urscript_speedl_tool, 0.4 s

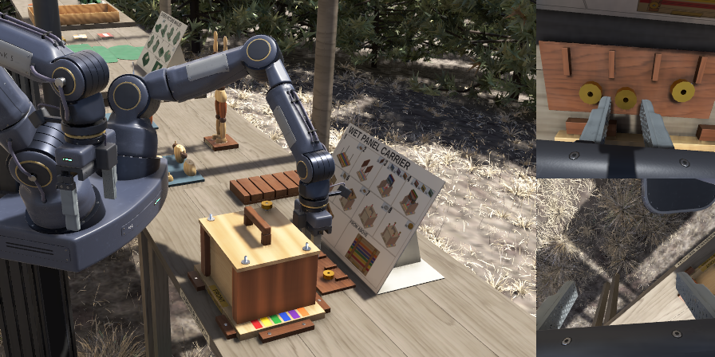R -281 488 961, 0 100 0, 27 0 96, 110. L 121 801 1361, 0 100 0, 39 0 -92, 32. Base. Camera 1629, 1 41 91, 100 -2 0

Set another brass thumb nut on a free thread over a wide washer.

speedl(in_tool([0.000, 0.000, 0.000, 0.00, 0.00, 0.00]), a=5) # right
rq_move(0) # right
speedl(in_tool([-0.002, 0.000, 0.053, 0.00, 0.00, 0.00]), a=5) # left
rq_move(181) # left
set_base([0.000, 0.000, 0.000])
